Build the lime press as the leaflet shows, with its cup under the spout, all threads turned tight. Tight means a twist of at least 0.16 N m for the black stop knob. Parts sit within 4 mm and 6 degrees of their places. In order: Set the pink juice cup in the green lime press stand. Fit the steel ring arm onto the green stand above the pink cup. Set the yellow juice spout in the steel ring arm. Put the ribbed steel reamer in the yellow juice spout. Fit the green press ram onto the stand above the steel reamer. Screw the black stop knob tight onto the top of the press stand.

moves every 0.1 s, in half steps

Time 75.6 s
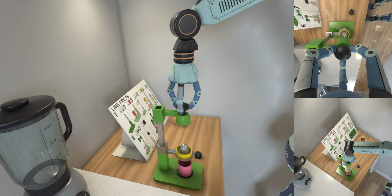C522 R523563377496600501564504423036t500473646i523512646m478512645e610479379

R500508500t500531482i467478477m532481478
R502508499
R502506499
hold
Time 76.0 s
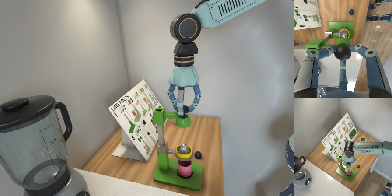C522 R523565377496600501564504423036t500473646i523512646m478512645e610479379

hold
hold
R500514500
R500534500
R501544502
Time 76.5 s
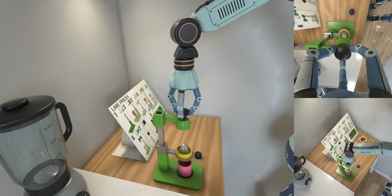C522 R523569377496600501564504423036t500473646i523512646m478512645e609480379

R501546502
R500546500
R500546500
R500544500
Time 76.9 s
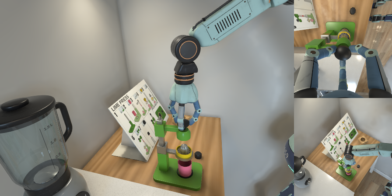C522 R523580377496600501564503423036t500474646i523512646m478512645e605482379

R501542502
R501534502
R500524500501502502500
R500516500
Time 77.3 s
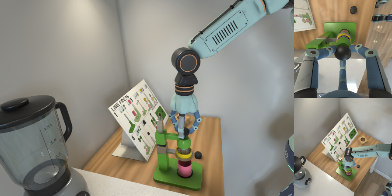C522 R523588377496600501564504423036t500474646i523512646m478512645e603484379

R500512500501500502500
R500506500
hold
hold
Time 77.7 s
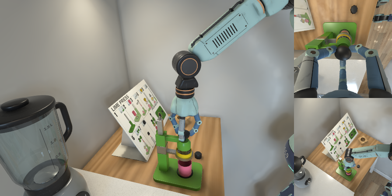C522 R523590377496600502564504423036t500474645i523513646m478512645e602484379

Rt500493499i501499498m498501498
Rt500482499i510506499m490505499
Rt500482499i510506499m491505498
Rt500486500i511508499m489507499
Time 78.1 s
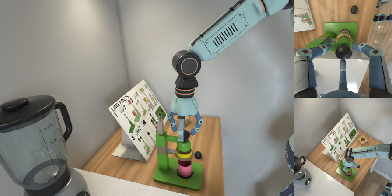C522 R523589377495600502564504423059t500457644i531517645m471516644e602484379

R501504502t500499501i507505501m491506501
Rt500504502i502502502m496503503
Rt500505502i499499502
Rt500503501
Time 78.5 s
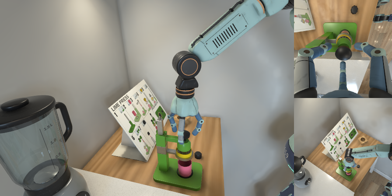C522 R523590377495600502564504423065t500459646i535520647m465520646e602484379

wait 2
Rm501500500
hold
R499494498t500505500i495498500m504498500
R502472499
R506450504500504500500t500505500i495498500m504497500
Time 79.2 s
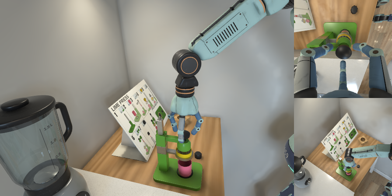C522 R523587377495600502564504423057t500464647i531518647m468519647e603483379

R518440525497520499500t500504500i497498500m504497500
R530446550496540500500t500505499i494496499m506497499
R542478576495562503500t500501500i499499500m502499500
R547518588493576503500
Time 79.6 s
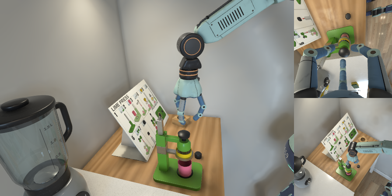C522 R529577387494600500539503408046t500469646i526515646m473516646e612478382

R544560572493572499500
R535592543496560495500
R528610522498552492500
R526612512498544492500
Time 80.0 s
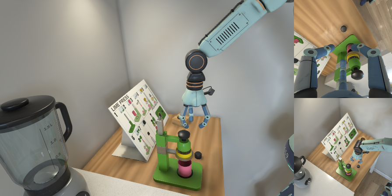C522 R537595398497600499491498400048t500468646i528516647m472516646e608480387

R524610509500540496500
R520604506502534495500
R517584503503528497500
R511558504502520499500
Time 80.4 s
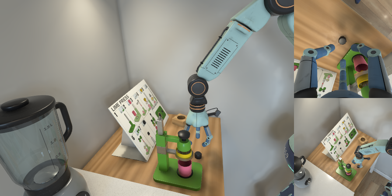C522 R542618400500600500465500406048t500468646i528516647m472516646e598488390

R507530501
R503508501500502500500
hold
hold
hold
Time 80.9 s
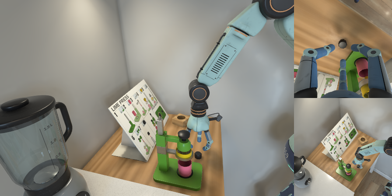C522 R543621400501600500461500408048t500468646i528516647m472516646e596490390

R498520501
R498540501
R498546501
R500544500
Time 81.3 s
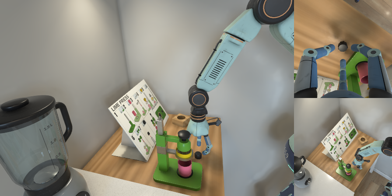C522 R543628400501600500461500408048t500468646i528516647m472516646e592494391

R501538502
R501532502
R500518500
hold
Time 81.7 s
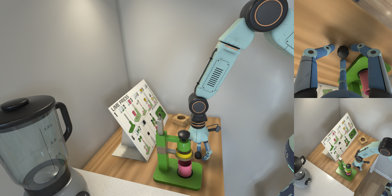C522 R543635400501600500461500408048t500468646i528516647m472516646e588498392

R500500500
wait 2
Rt500512500i490494500m510494500
hold
Rt500512500i489494500m511494500
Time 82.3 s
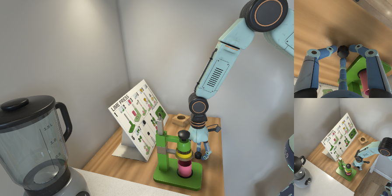C522 R543635400501600500461500408033t500476647i521512647m479512647e588498392

Rt500504499i494496498m506497498
Rt500508496i488493494m511494494
Rt500513493i482489489m517490490
Rt500514493
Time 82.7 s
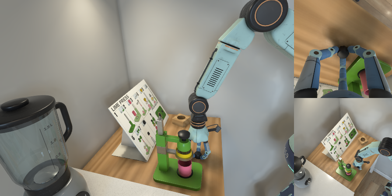C522 R543635400501600500461500408027t500479646i519511646m482510646e588498392

Rt500511495i486491492m513494493
Ri487491493
Ri487490493
hold
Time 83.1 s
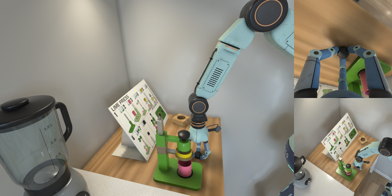C522 R543635400501600500461500408026t500479646i519511646m482510645e588498392

R500486500500498500500
R500464500
R493436499498492496500
R481414498499482494500
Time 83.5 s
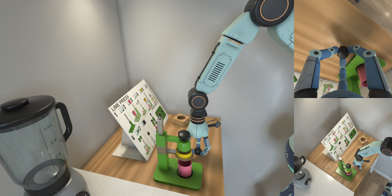C522 R542627400501600499464500407026t500479646i519511646m482510645e592494391

R471402496498474492500i486489492m514494494
R466396494498466490500t500513494i484488491m516493492
R462396493497460488500t500515493i482487489m518492491
R461396492498458490500t500516492i481487488m519491490
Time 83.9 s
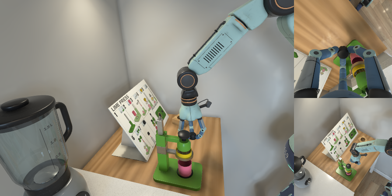C522 R535605399508600499488500401026t500479646i519511646m482510645e598488389

R459398488497458493500
R458400484495458494500
R453402480496454495500
R448406473495452498500
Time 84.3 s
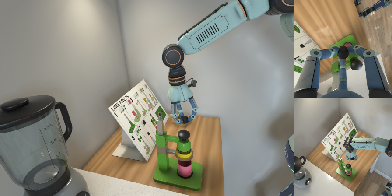C522 R526582396513599500521497402026t500479646i519511646m482510645e598487386

R442414465495446503500
R438422461494440507500
R434444462493434510500
R435474469494434511500
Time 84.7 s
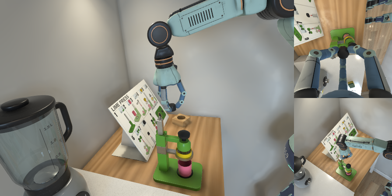C522 R513566388509600501561495421026t500479646i519511646m482510645e594491383

R443500476495444513500
R460516485496462511500
R476518491499476507500
R489512494500488504500t500513495i484488491m516493493
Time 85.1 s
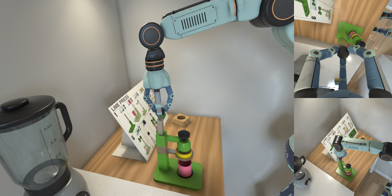C522 R503568384502600500583499444026t500479646i519511646m482510645e589495381

R495504498499494503500t500510496i487490493m512494495
hold
R500500500t500511495
hold
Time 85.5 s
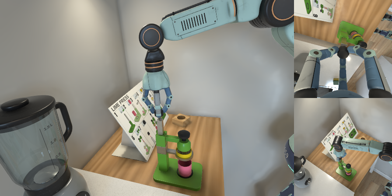C522 R503568384501600500585499447026t500479646i519511646m482510646e589495381

hold
hold
R500502500
R501508502
R503510503
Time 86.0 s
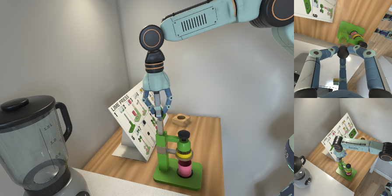C522 R503569384501600500585499447026t500479646i519511646m482510646e589495381

R503510501
R500510500
R498512501
R500500500t500512495i485489492m515493493
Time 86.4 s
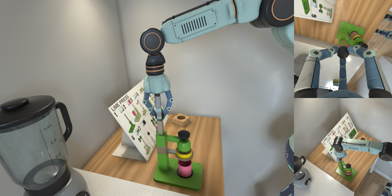C522 R503571384501600500585499447026t500479646i519511646m482510646e589495381

hold
hold
Rt500513494
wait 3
R500500500t500511495i487489493m513495494
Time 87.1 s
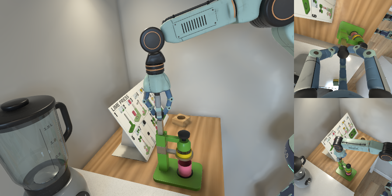C522 R503570384501600500585499447026t500479646i519510646m482510646e589495381

R498502501503500501500
R498506501
R500510500500500500500
hold
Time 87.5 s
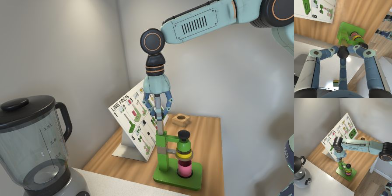C522 R503571384500600501585500447027t500479646i520510646m483510646e589495381

Ri486490492m511494494
hold
hold
R500500500500548500500
R500500500500594500500
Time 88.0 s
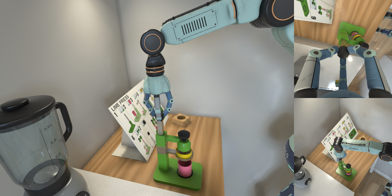C522 R503572384500600501576500435027t500479646i520510646m482510645e589495381

R500502500500610500500t500512495i485490492m512493494
R500502500500610500500t500514494i483489491m514492493
R500500500500612500500t500515493i481488489m516490492
R500500500500612500500t500516492i480487488m517490491
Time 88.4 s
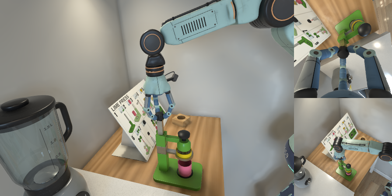C522 R503572384501600501503501400026t500479646i519510646m482510645e589495381

R501500497501612502500
R501500497501614502500
R501500497498612501500
R499500498498614501500
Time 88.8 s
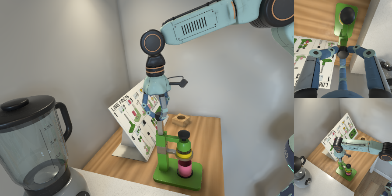C522 R503572384500600501427501431026t500479646i519510645m482509645e589495381

R499500498500612500500
R501500497500612500500
R501500497501612502500
R499500498499612503500
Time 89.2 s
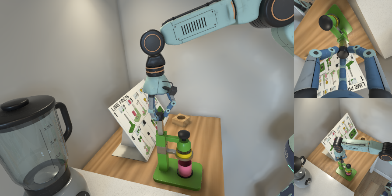C522 R503572384500600501400500509026t500479646i519510645m482509646e589495381

R498500496498612501500
R498500496500610500500
R498500496500610500500
R498500496501612502500
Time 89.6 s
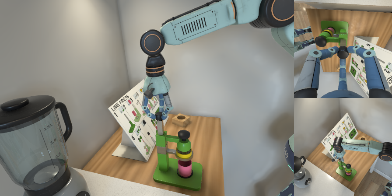C522 R503572384501600501441500581026t500479645i518510645m482510646e589495381

R499500498501612502500i482487489m519491490
R499500498499612503500
R497500499499612503500
R497500499500612500500
